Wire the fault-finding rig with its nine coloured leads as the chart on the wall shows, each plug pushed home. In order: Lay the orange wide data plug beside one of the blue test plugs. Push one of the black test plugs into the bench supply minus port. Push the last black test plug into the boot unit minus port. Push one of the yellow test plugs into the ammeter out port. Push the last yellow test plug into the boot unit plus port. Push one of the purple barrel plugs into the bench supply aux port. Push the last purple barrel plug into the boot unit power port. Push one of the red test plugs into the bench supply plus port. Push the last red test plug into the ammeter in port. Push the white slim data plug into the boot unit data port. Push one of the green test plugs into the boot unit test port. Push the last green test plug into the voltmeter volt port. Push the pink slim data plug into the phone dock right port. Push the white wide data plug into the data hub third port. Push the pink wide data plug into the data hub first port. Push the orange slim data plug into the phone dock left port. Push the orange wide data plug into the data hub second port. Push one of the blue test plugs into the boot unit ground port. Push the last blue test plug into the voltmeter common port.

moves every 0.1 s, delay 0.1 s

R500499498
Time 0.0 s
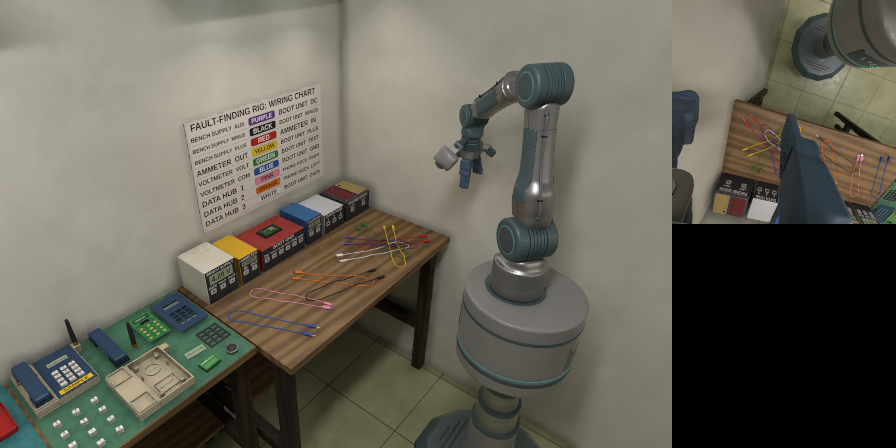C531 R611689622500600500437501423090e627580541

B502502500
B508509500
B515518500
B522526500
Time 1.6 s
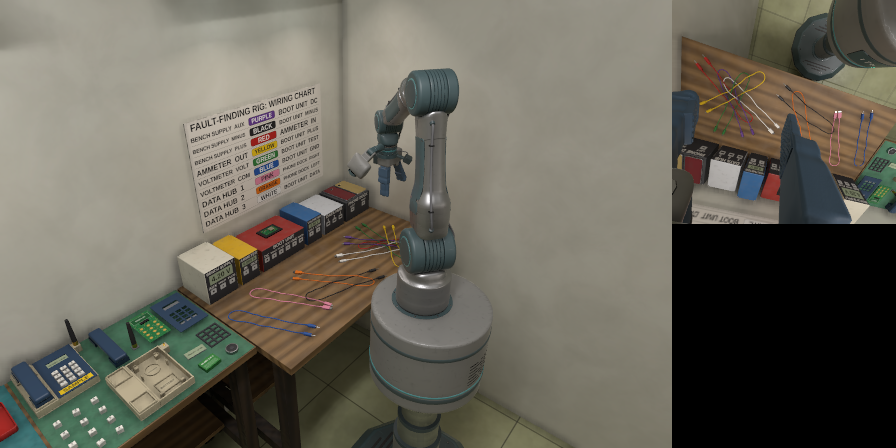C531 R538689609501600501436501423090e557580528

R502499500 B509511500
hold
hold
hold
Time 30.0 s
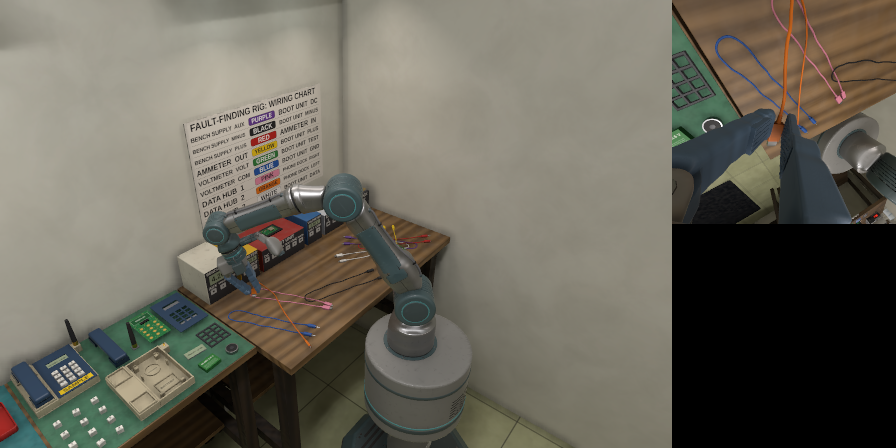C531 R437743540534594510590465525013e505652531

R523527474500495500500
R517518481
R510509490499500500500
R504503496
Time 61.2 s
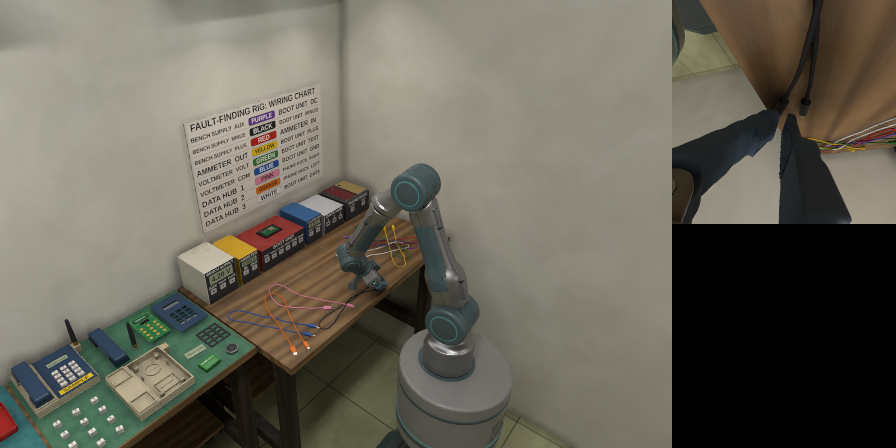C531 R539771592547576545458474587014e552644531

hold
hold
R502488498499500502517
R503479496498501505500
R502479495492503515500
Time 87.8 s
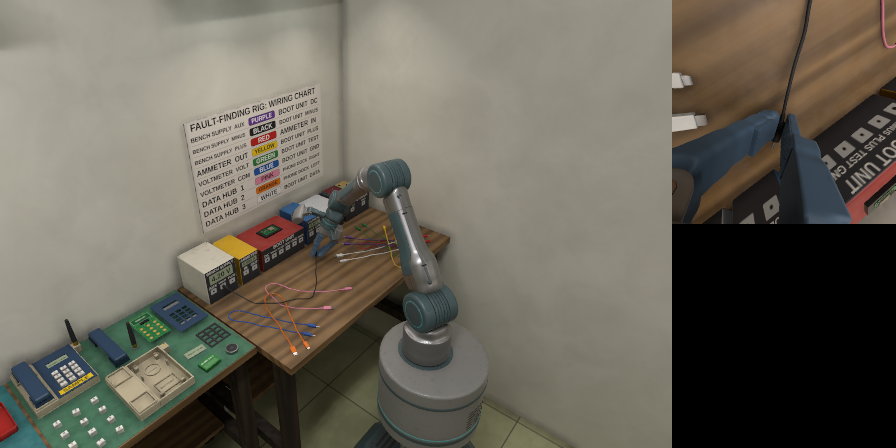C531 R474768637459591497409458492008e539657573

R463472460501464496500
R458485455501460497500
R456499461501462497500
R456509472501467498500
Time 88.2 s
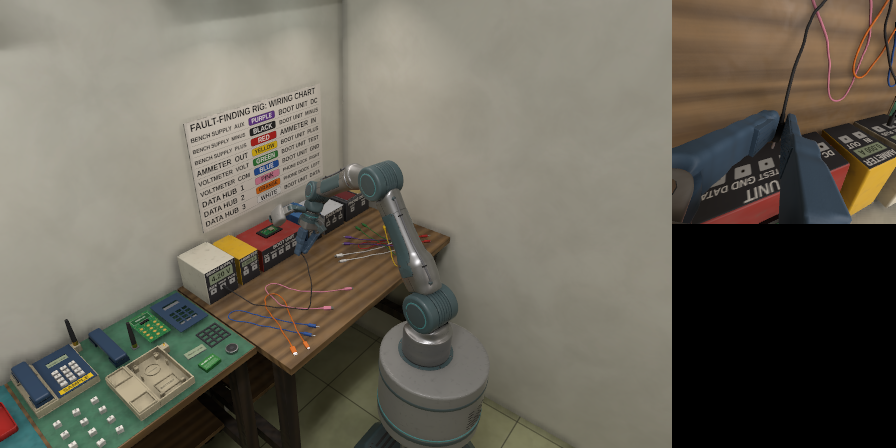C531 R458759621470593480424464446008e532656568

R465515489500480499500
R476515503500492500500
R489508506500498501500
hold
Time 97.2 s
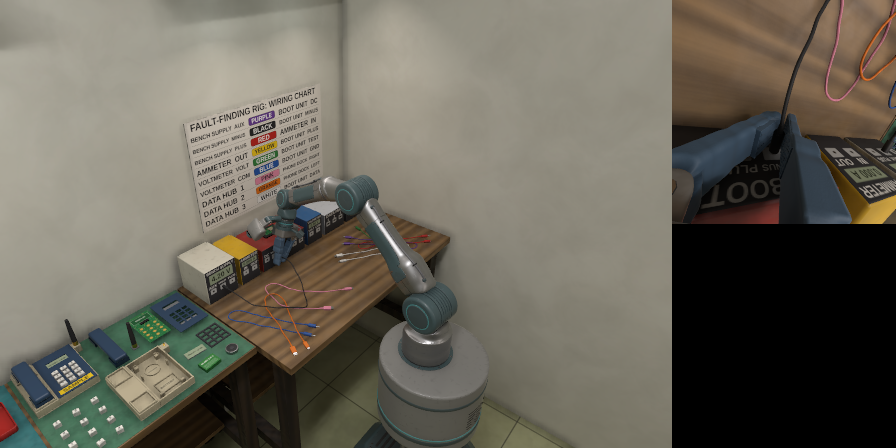C531 R440768621479594473439466429005e515671575

hold
hold
hold
R501499498
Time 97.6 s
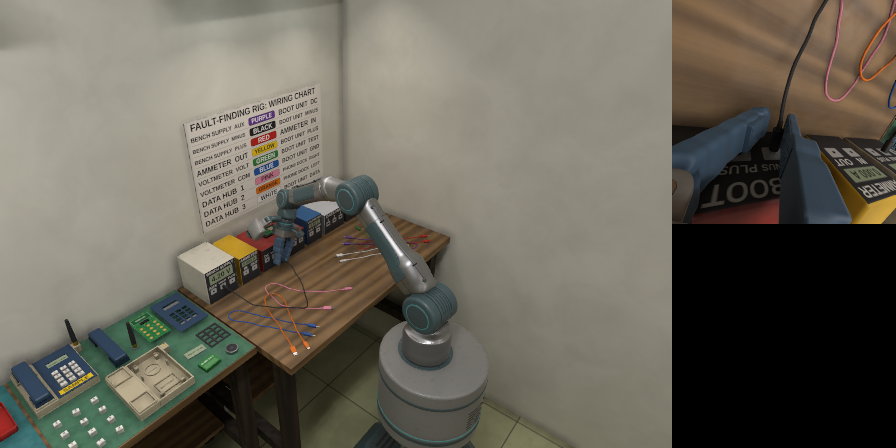C531 R440768621479594473439466429019e515671575

R502499496
hold
R501498498
hold
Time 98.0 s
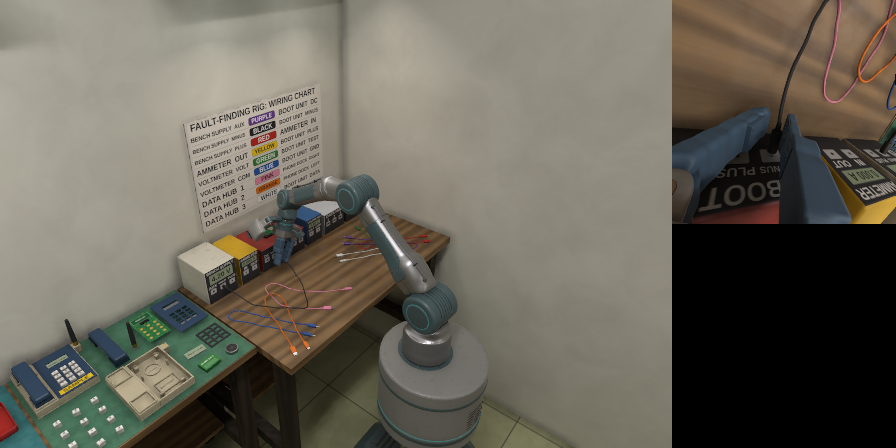C531 R440768620479594473439466429019e515671575

hold
R500498499
R500496500
R500495500501500501500
R500496500501500501497
R501497500
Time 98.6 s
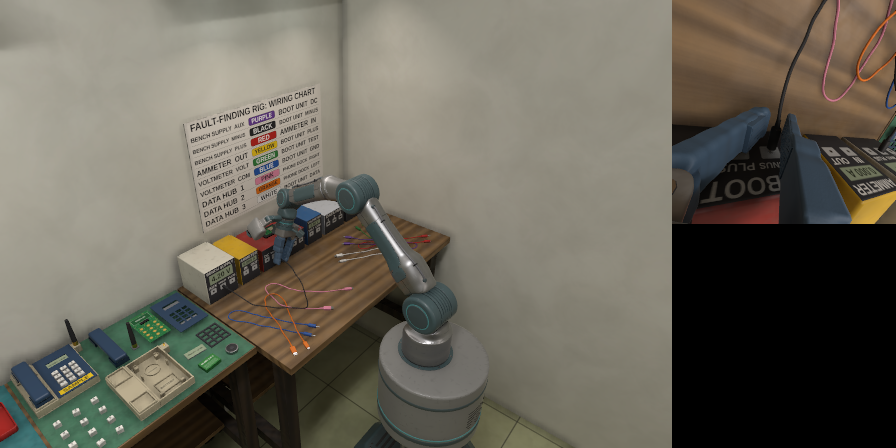C531 R440767620478594474439466429019e516670575

hold
R501499500
R501499499500500500484
hold
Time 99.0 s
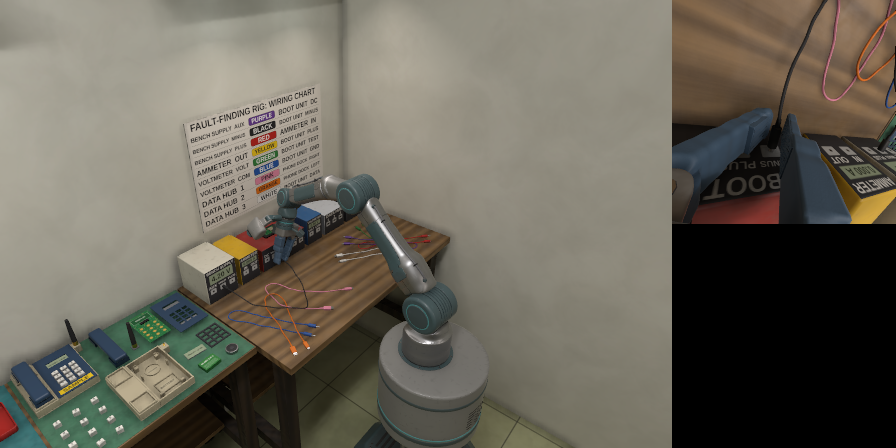C531 R440767620478594474439466429012e516670575

R501499499
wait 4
R500498499
hold
R499498499
R498498500
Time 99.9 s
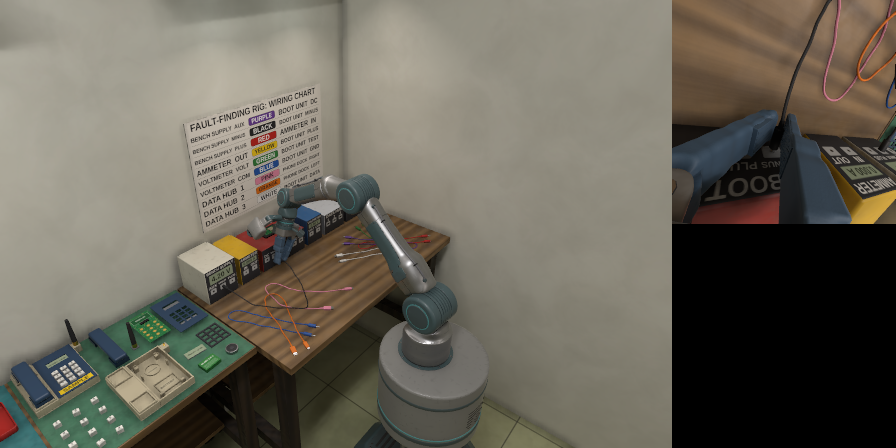C531 R440767621478594473439466429010e516670575

R496498502
R495498503
R494498504
R493498505
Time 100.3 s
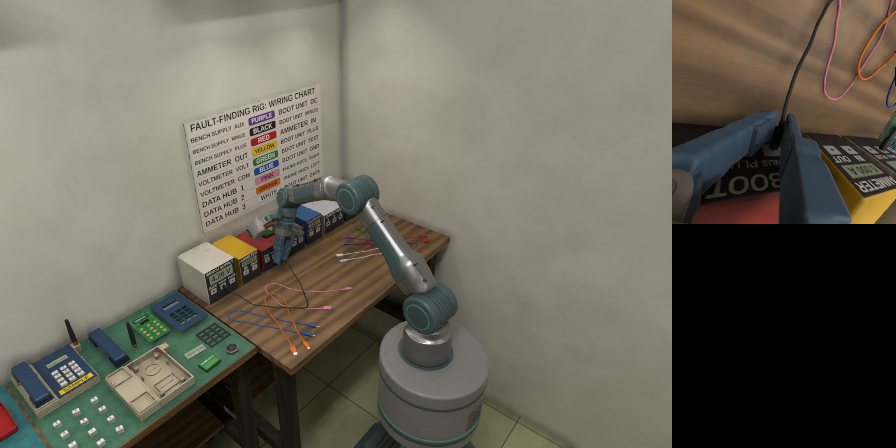C531 R440767621479594473438466429010e515672576

R493498505
hold
hold
R499498500
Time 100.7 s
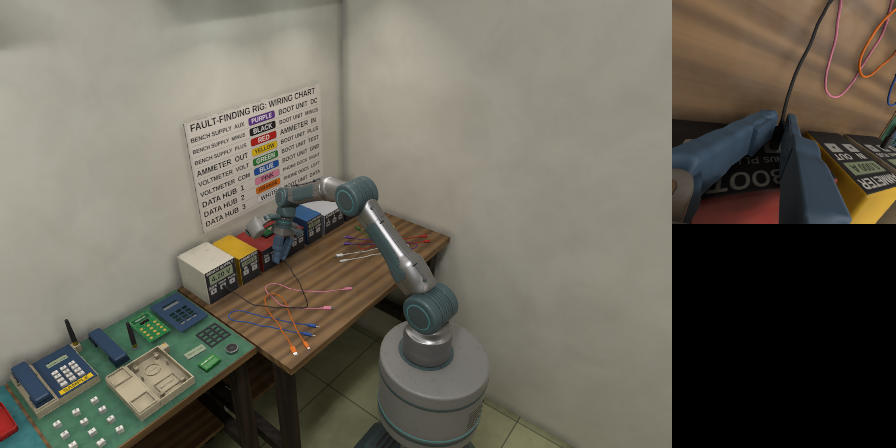C531 R439767622479594473438466429010e514673576

R504498496500500500500
hold
R504498496
R504498496
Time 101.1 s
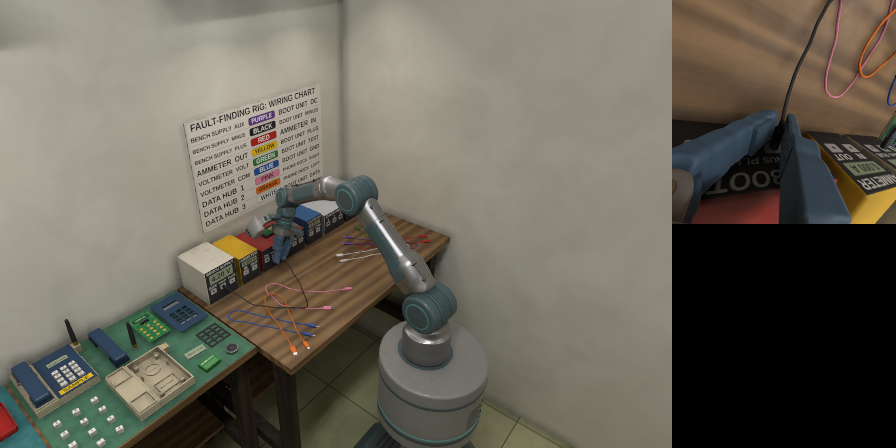C531 R439767622479594473438466429010e515672576

hold
hold
R501498499
R499498500
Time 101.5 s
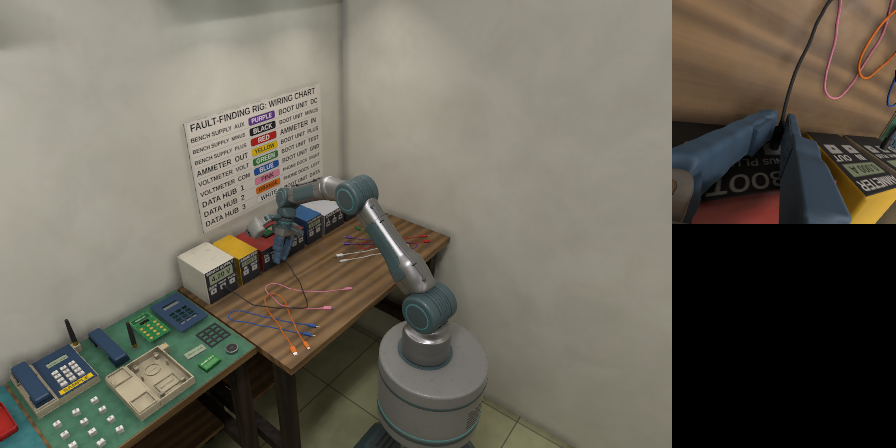C531 R440767621479594473438466429010e515671575

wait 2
R500498499
R501498499
hold
R502498498
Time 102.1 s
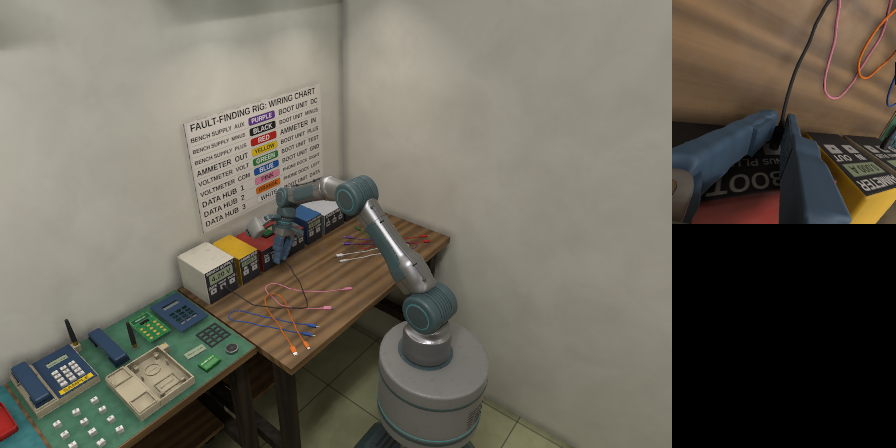C531 R440767621479594473438466429010e515672576

hold
hold
R501498499
hold
hold
hold
R501499499
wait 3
R501499499500500500514
R501499499500500500509
hold
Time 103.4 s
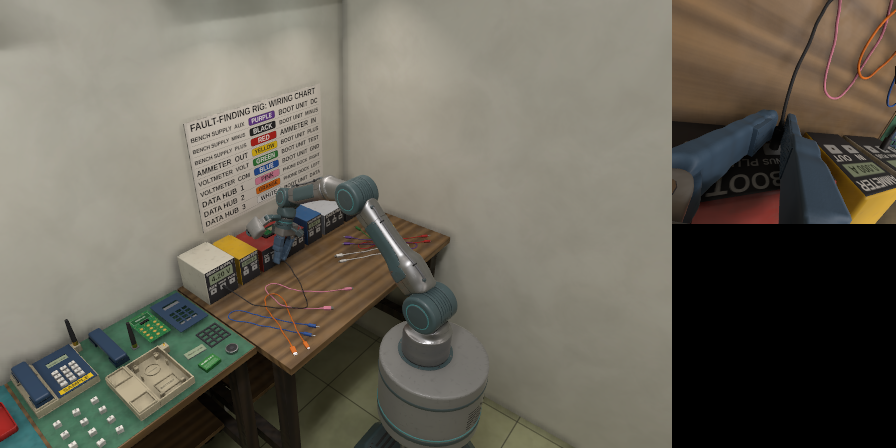C531 R440767621479594473438466429011e515672576

R500498498
hold
R499498498
hold
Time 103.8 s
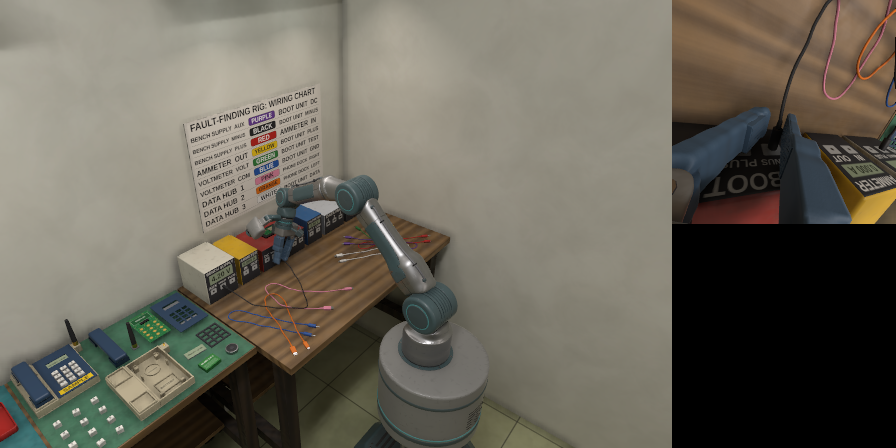C531 R440767621479594473438466429019e515672575

hold
R501498499
R502496499500500500513
R504482498
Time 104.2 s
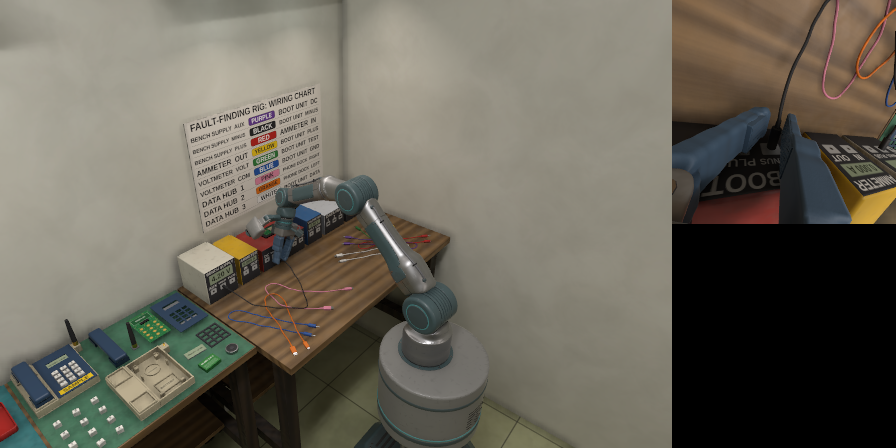C531 R440766621479594473438466429021e515671575

R509467499
R525459510500502500500
R541461523500504500500
R552471533500507500500
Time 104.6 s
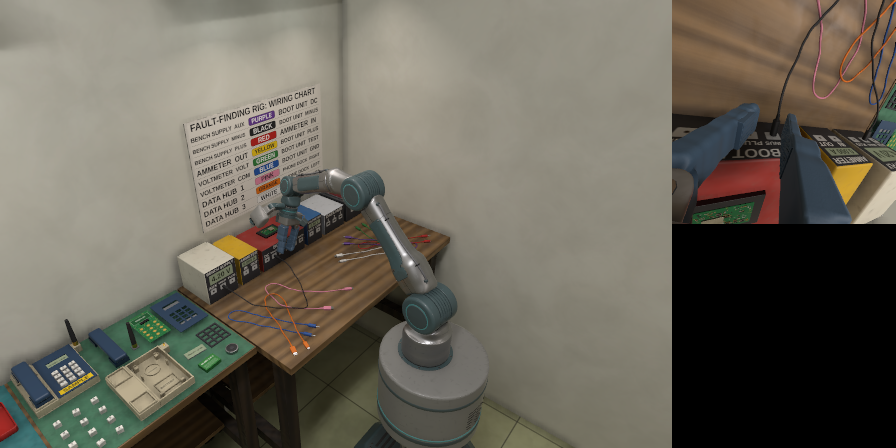C531 R449751625478594474436466431032e523664573

R556483537500509500500
R558492539499512500500
R558496539500514501500
R558498539500515500500
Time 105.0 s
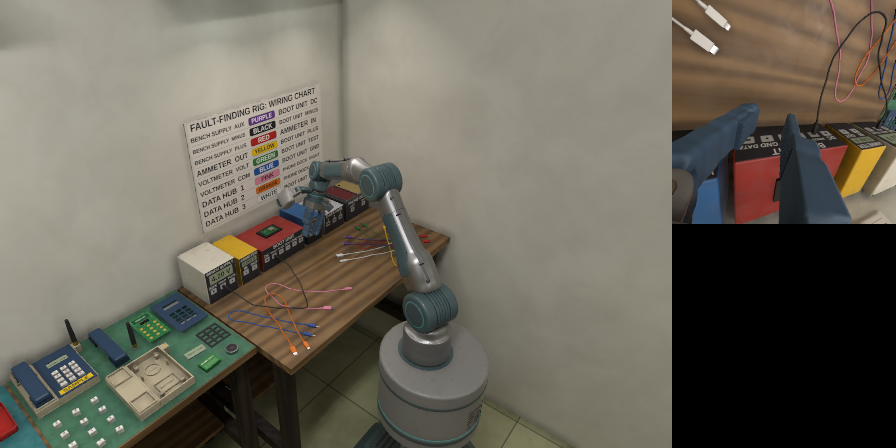C531 R470747640474593476427464441032e533661576

R558498539500515500500
R558499540500515500500
R559499540501515500500
R558499539501515500500
